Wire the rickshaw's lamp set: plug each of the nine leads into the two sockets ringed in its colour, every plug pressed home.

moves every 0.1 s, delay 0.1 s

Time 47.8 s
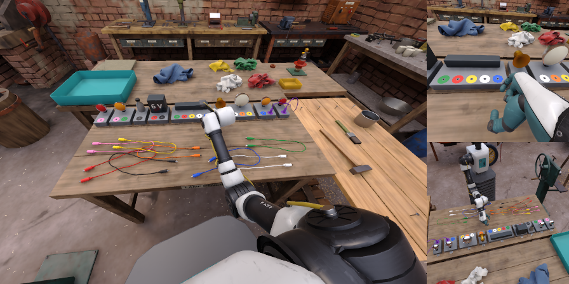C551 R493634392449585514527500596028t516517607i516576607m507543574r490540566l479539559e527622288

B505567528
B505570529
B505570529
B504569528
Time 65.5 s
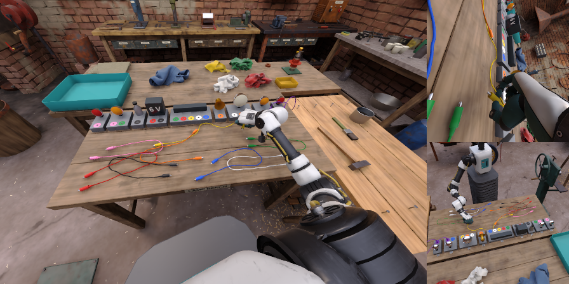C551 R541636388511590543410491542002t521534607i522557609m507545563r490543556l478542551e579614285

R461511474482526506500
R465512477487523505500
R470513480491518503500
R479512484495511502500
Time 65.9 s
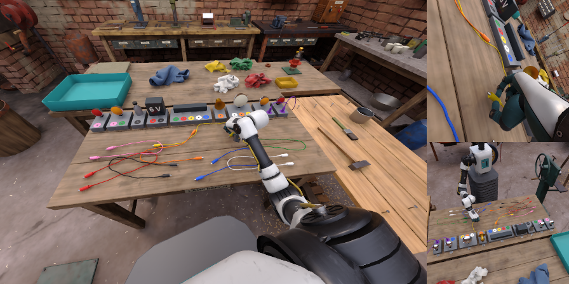C551 R528641378514597518428497569002t521534607i522557609m507545563r490543556l478542551e562623283

R487510489498505500500
R494505494
hold
R499499499500500500500
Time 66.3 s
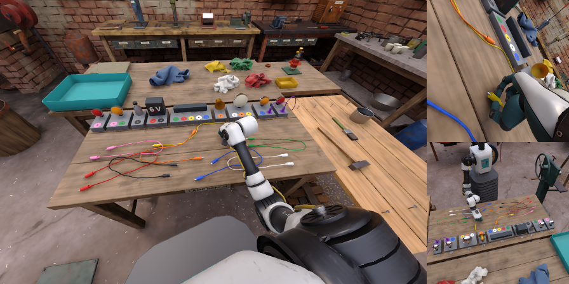C551 R522646373514598512435500576002t521534607i522557609m507545563r490543556l478542551e552627279

hold
Rt501508496i499492495
Rt500503499i499497499
Rt500499500i500501500
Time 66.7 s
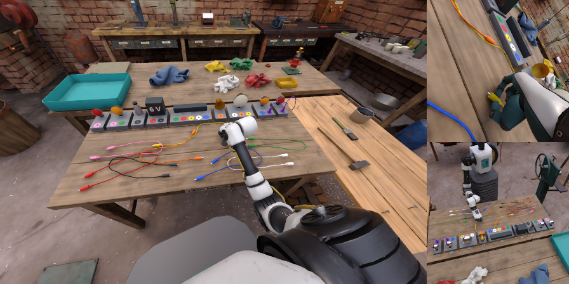C551 R522646373514598512436500576002t521534607i521557609m507545563r490543556l478542551e552627279

R500496499500499501500t500497500i501503500
R500492499t500495500i501506500
R499482498500500500500t498484500i499518499m500499505r500498504l501498502
R498473498t495487499i497517499m500499506r500499504l500499503
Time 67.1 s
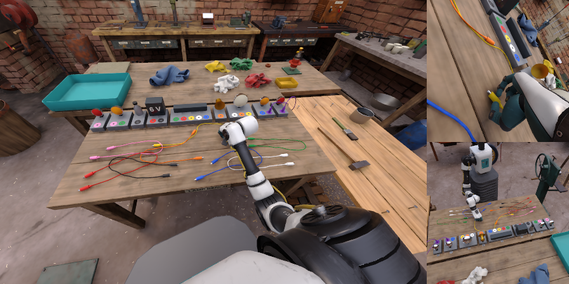C551 R522645373513598512435499576009t521530607i521562609m507545563r490543556l478542551e553627280

R498467499500500500500t496490500i497512499m500500506r500498507l501498506
R498467500498499501500t498497499i497504499m500500506l500499503
R498466503495498505500i498500500m500499505r500500504l501498503
R499469506490497509500i498500500r500500502l501499503
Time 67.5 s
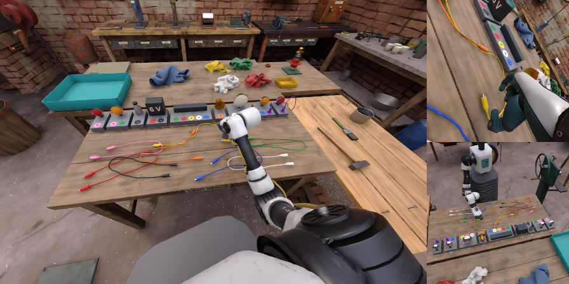C551 R521634373513599511435500576028t516518607i518577608m507544570r490540562l479540556e553624285

R502483508484496514500m499500502r500500502
R507496509480496519500i499500500r500500502l500500502
R513502508478499524500m500500501
R517502507478502525500r500500501
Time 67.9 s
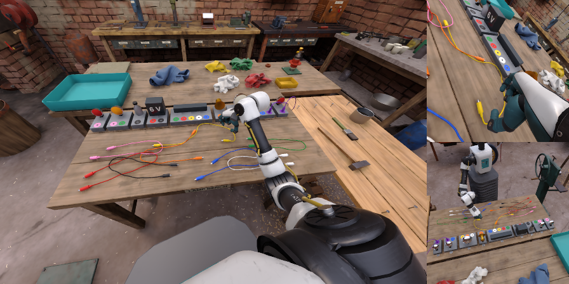C551 R522627375495599491431503572027t517518606i516577608m506544574r490541565l479539559e564615296

R517505506482505523500
R513510504487506518500
R507515500492505512500
R501516498
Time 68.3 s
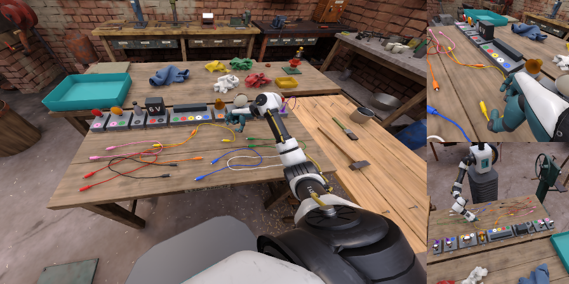C551 R526629377464587467434501575027t517518606i516577608m506544574r490541566l479539559e576606299

R499511497
hold
R499499499500500500500
hold
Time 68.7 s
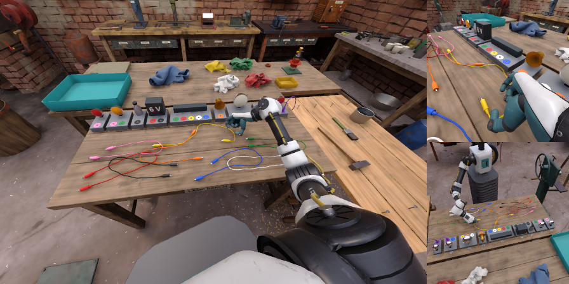C551 R527634377459585465435500576027t517518606i516577608m506543574r490541566l479539559e577606298

hold
R500496497500505500500
R501494495500511500500
R502494492501516499500
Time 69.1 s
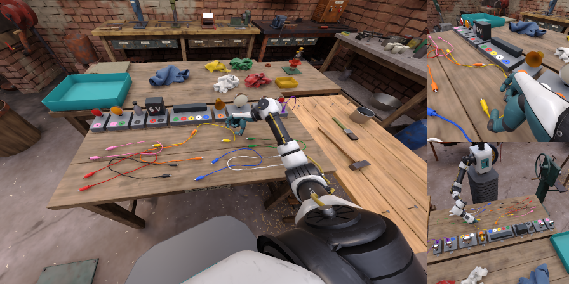C551 R527634377458584467439500579027t517518606i516577608m506543574r490541566l479539559e580607295

R502495491501520499500
R502497489500523500500
R501497489500525500500
R501497489500525500500
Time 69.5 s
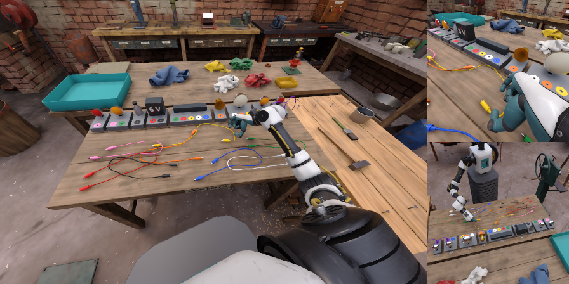C551 R528633374452585479460500592027t517518606i516577608m506543574r490541566l479539559e587607288

R500497490500523500500
R500500492500520501500
R500502494500517500500
R500503496500513500500
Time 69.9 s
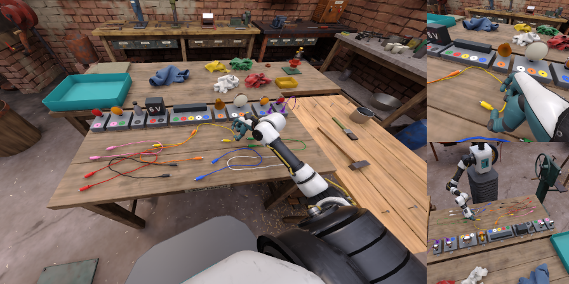C551 R528632372447585496492500600027t517518606i516577608m506543574r490541566l479539559e591610278

R500502497500509500500
hold
hold
R499499500
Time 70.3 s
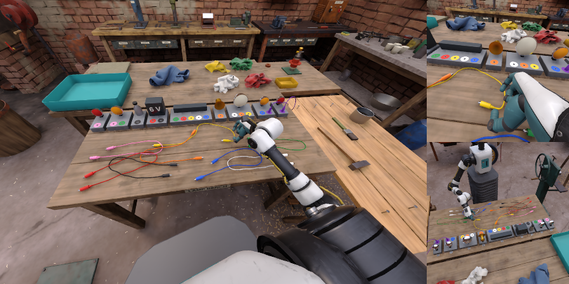C551 R528634371447585503505500600027t517518606i516577608m506543574r490541566l479539559e588614274

hold
R498500499t500504500i501494500
R493507499i501490500
R487516500500501499500t500504500i501495500
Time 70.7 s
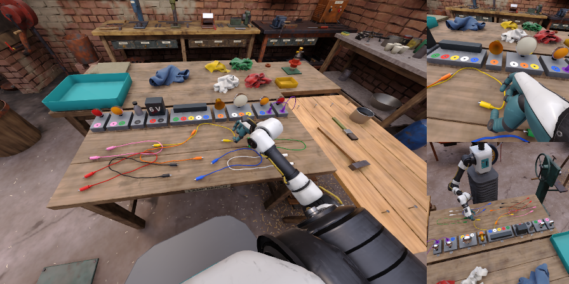C551 R528634371447585503505500600026t517518606i516575608m506543574r490541566l479539559e587615274

R484521501i500495500
R485522500t500502500i500498500
R489519500
R493516499t500504500i500499500
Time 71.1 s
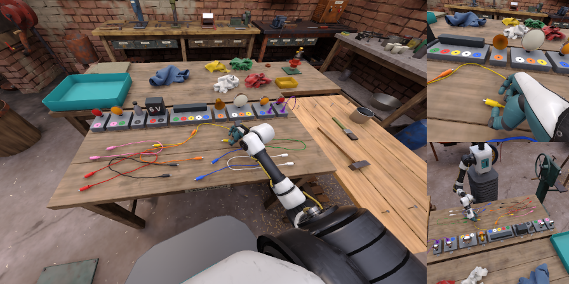C551 R522643371448585503506500600017t517523606i517567608m506543574r490541566l479539559e573624271

R496511499t500501500
R497508499t501504499i501494498m500500499r500500499
Rt501502500i500499500m499500500r500499500
Rt501505499i501495498m500500499r500500499l500500499
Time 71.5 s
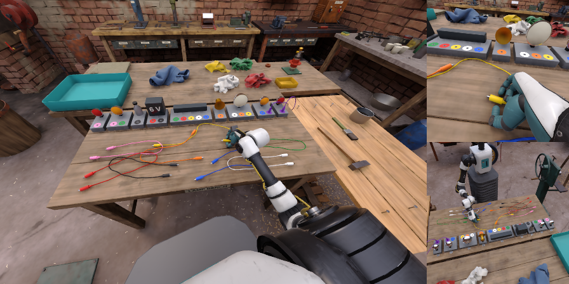C551 R521648372448585503506500600013t517526606i518564607m506543574r490540566l479539559e570625270

Rt500501501i499503501m500500501r500500501l500500501
hold
Rt500503500i500496501
Rt500504500i500495500
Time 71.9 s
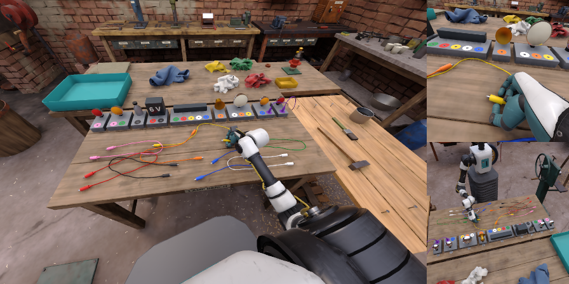C551 R521648372448585504506500600011t517528607i517566608m506543574r490540566l478539560e570625270

Rt500505500
Ri501495500
Rt500502500
Rt500497500i500495500
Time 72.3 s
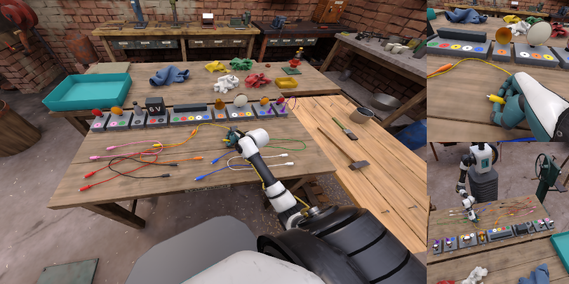C551 R521648372448585504506500600004t517533607i518559608m506543574r490540566l478539560e570625271

Rt500500499i500498499r500500499l501500499
Rt501504498i501496498m500500497r500500497l501500497
hold
Ri501496498m500500497r500500497l501500497
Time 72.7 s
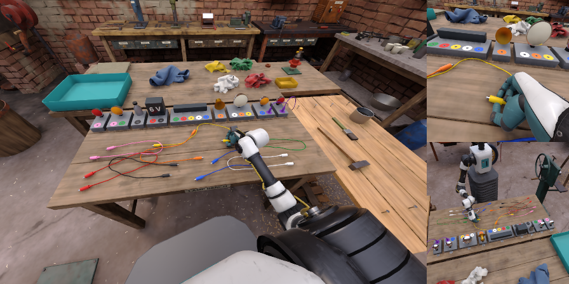C551 R521648372448585504506500600003t517532606i518557608m506543574r490540565l479539559e570625270

Rt500504498m500500497r500500497l501500497
Rm500500497
Rm500500497r500500497l500500498
R500499499500500500500t500505498i500494498m500500497r500500497l500501498
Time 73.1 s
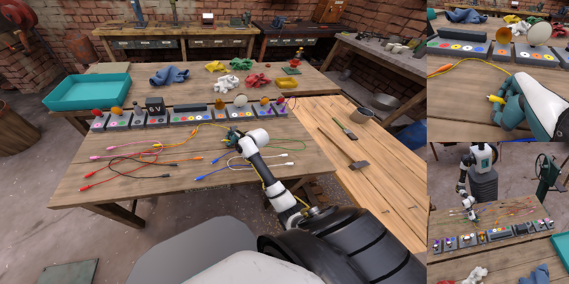C551 R521648372448585503506500600002t518533606i519558608m506543569r490540562l480539555e570625270

R500493498502499499500t500509496i501491495m500500497
R500485498505497498500t501513494i502488493m500500497r500501498
R500481498510492494500i503487493r500501498l500501499
R501481497513488490500m500501498l500501498
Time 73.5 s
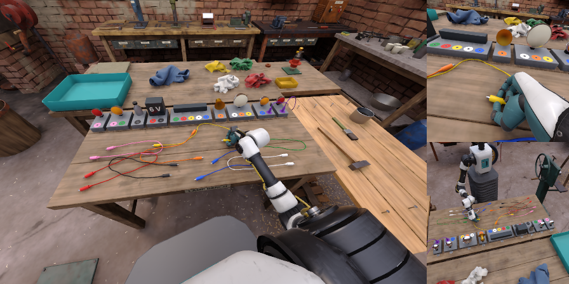C551 R521645371450586506503495600001t517534606i518557608m506543565r490541559l479540553e573625270

R504483495516485486500m500501498r500501498
R506485494518483482500t502513493l500501499
R508487493517483481500
R508489493515485482500m500501499r499501499l500501499
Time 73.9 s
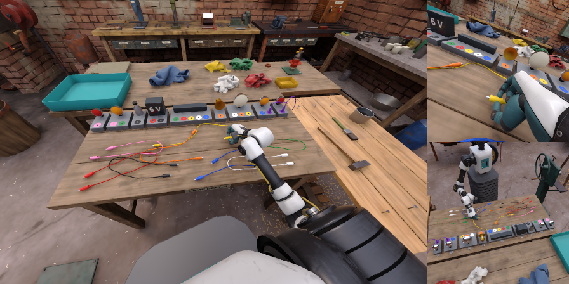C551 R524640370465592516481477595002t517534606i518557608m506544563r490542557l479541552e576623268

R508491494512489485500
R506494495508492489500
R503496497504496494500
hold
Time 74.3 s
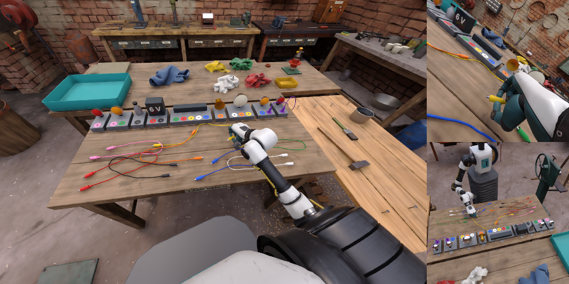C551 R528637369481594527459467585002t517534606i518557608m506545562r490542556l478542551e582621266

hold
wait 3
R499499500
hold
R499499500
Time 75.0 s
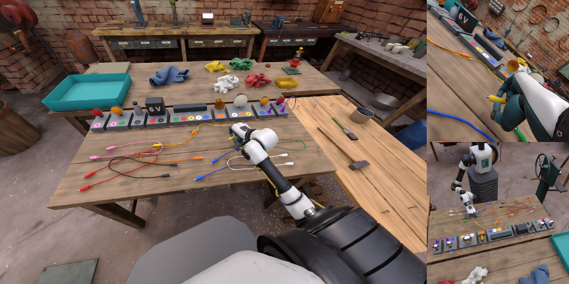C551 R528637369483594528458467585002t518534606i518557608m506545562r490542556l478542551e582621266

hold
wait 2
B503506500
B508517500
B514529500
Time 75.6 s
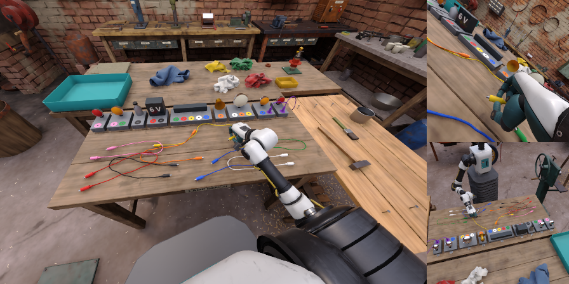C551 R527637369482594528458467585002t518534606i518557608m506545562r490542556l478542551e581621266

B519540501
B524549501
B526555501
B528558501
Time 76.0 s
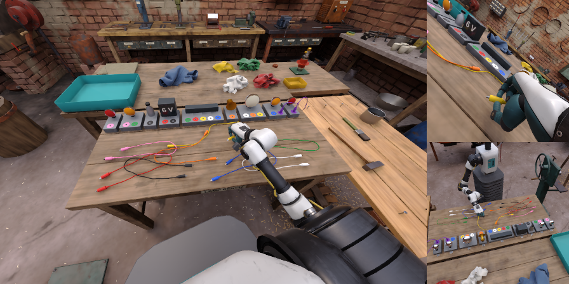C551 R527636368483594528458467584002t518534606i518557608m506545562r490542556l478542551e581622266

B528559501
B528557501
B525553501
B522545501
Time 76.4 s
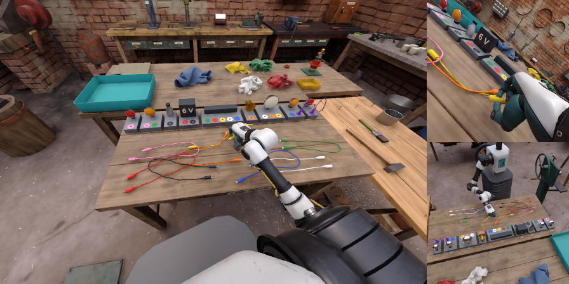C551 R528637369483594528458467585002t518534606i518557608m506545562r490542556l478542551e583621266

B517536500
B512525500
B506513500
hold
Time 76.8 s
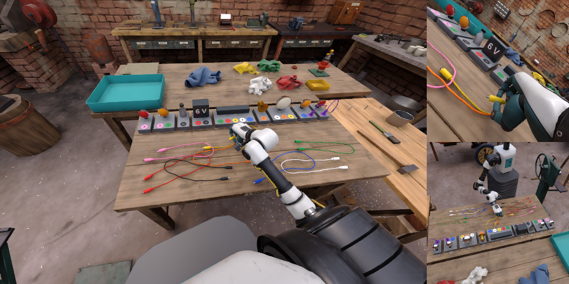C551 R529637369483594528458467585002t518534606i518557608m506545562r490542556l478542551e584621266

hold
hold
hold
hold
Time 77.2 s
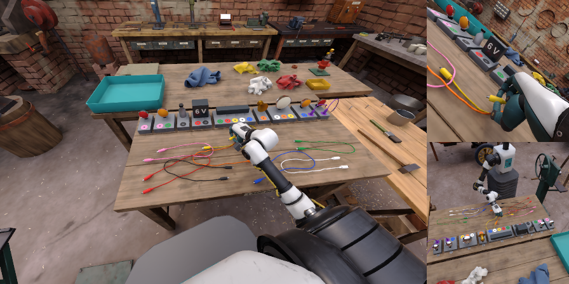C551 R528637369483594528458467585002t518534606i518557608m506545562r490542556l478542551e581621266

R499495504502498497500
R502493510505495495500
R503492515508492492500
R503491518511489489500
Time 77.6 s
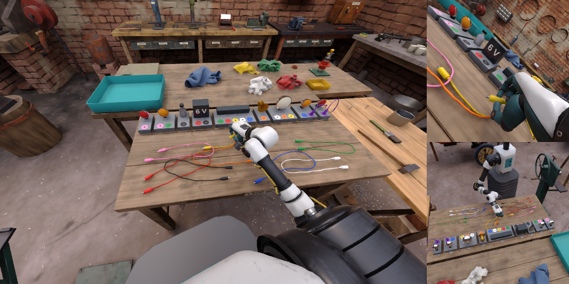C551 R529635373487593533451465580002t518534606i518557608m506545562r490542556l478542551e582620269

R503491521514487485500
R503491523517484483500
R503493522518482481500
R504493522519481480500
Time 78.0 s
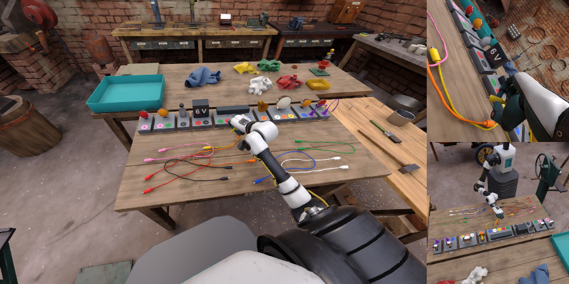C551 R531632381497587549430463562002t518534606i518557608m506545562r490542556l478542551e581620273

R504492522519481480500
R505493522519481480500
R505493522519481481500
R505494522518482482500
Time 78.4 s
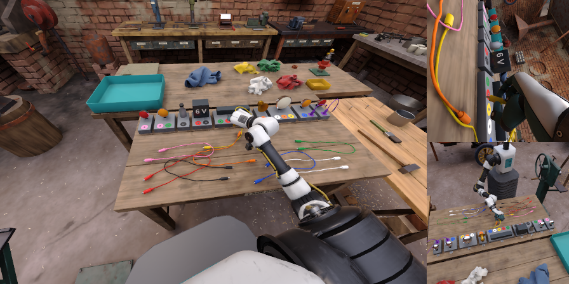C551 R533629392504571570409474531002t518534606i519557608m506545562r490542556l478542551e581617278

R504495522516485484500
R503498521514487486500
R501501518511489488500
R501503516508492491500
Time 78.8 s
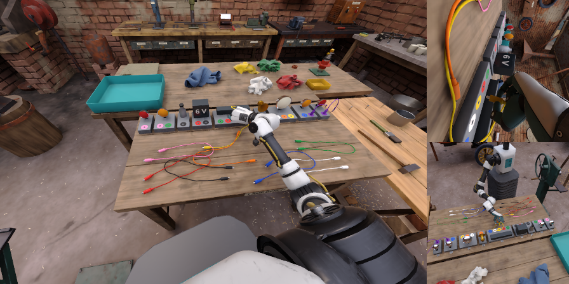C551 R535628402500552585400492505002t518534606i519557608m506545562r490542556l478542551e579614286

R500504513505495495500
R499504511
R499502505501499499500
hold
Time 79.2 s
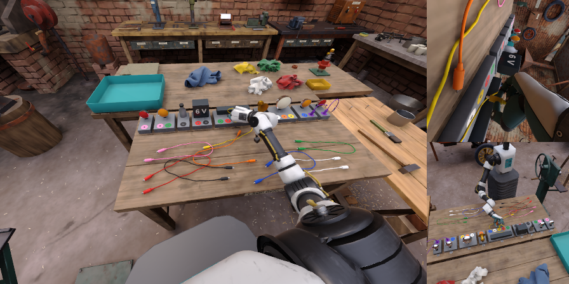C551 R534630407498548588400497500002t518534606i519557608m506545562r490542556l478542551e577614289

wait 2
R499498499
hold
R500499499
R502501499500500501500
R503502499
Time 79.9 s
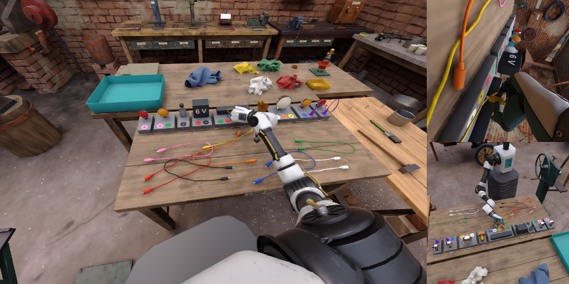C551 R534631407498548588400497500002t518534606i519557608m506545562r490542556l478542551e576614289

R502503499
R500503499
R499503499
R499503499
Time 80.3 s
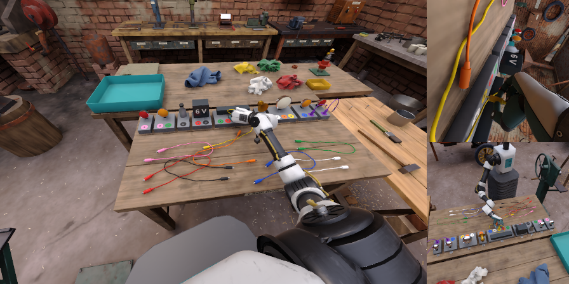C551 R535632408498548588400496500002t518534606i519557608m506545562r490542556l478542551e576614289

R500504499
R500504498
R500502498499500500500
hold
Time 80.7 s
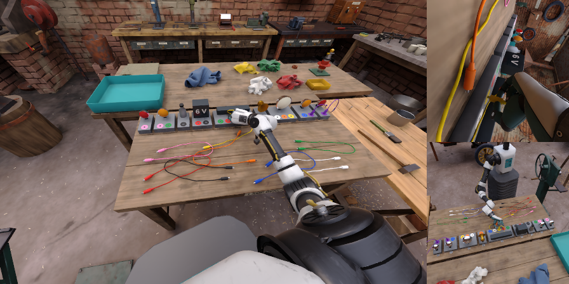C551 R535634408498548588400496500002t517534606i518557608m506545562r490542556l478542551e576614289

hold
R500503499t502515492i503485491
R501505499t503518490i504482489
R501507500t503519489i504482488
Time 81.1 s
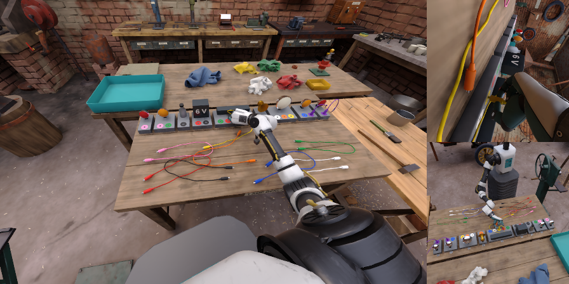C551 R535635408498548588400496500002t517534606i519557608m506545562r490542556l478542551e576614289

R501508500
R500509499
R499508498
R500508496
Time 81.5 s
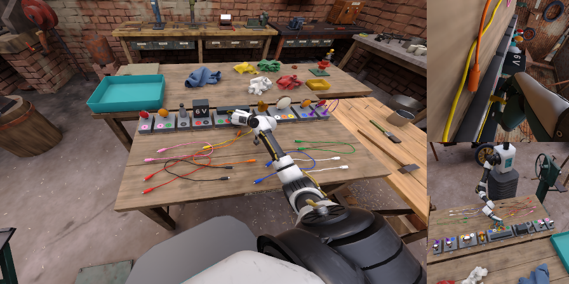C551 R535636408498548588400496500002t516535606i518557608m506545562r490542556l478542551e575614290

R502509495
R504510496
R505511497
R504511498
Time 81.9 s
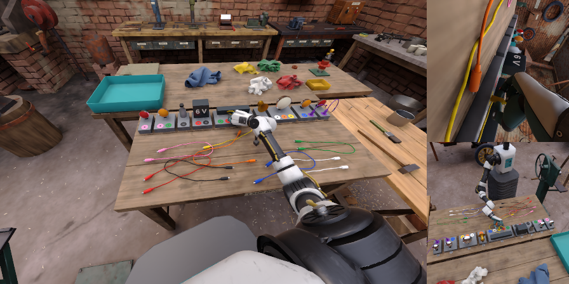C551 R536636408498548588400495500001t515535606i518557609m506545562r490542556l478542551e576614289

R502510498
R501510498
hold
hold
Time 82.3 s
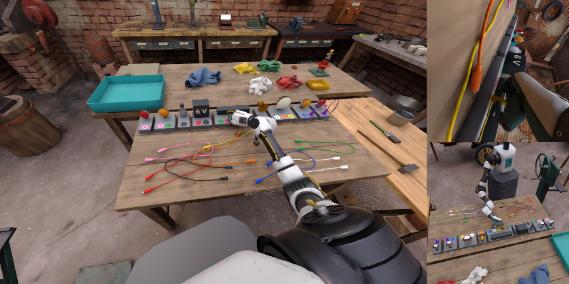C551 R536636409498548588400495500001t515536605i518558609m506545562r490542556l478542551e576614290

R500504498t502509496i502489495
R498499498t501500500i500499500
R498498497t500498500i500502500
R499497494t500496501i500504500
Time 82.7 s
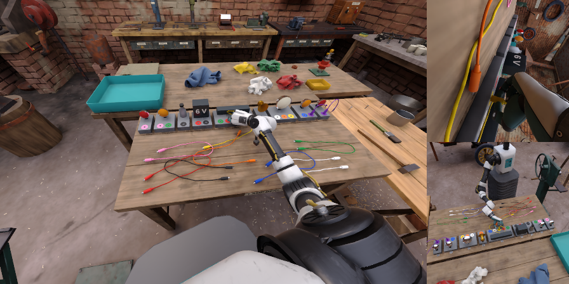C551 R535636408498549587400496500003t515534606i518558609m506545562r490542556l478542551e576614289

R499494489t500490500i499512499m500499503r500499502l500499501
R499488483t500482501i498519498m500499506r500499504l501497503
R499482476t500487500i498514499l500499504
R499479471t501493499m500500506r500499507l500499503
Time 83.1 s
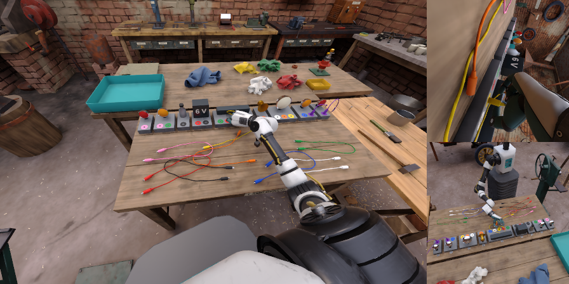C551 R535633401498549587400496500026t515519607i516576608m506544568r490541560l478540553e581614284

R499479472500501501500t501499499m500500505r500499505l500499506
R499482477499502502500t501500500m500499505r500499505
R499487485494506506500r500500502
R498490491490511511500
